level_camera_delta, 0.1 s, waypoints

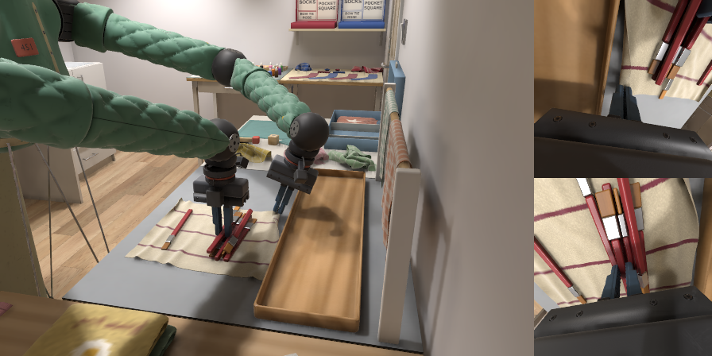R -102 466 839, 0 100 0, 96 0 -27, 11. L 25 467 951, -33 94 7, -92 -34 20, 2. Base. Camera 494, 0 38 93, 100 1 0

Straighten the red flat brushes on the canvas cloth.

R499500500500500500502 L500500500500500498503 B500500500
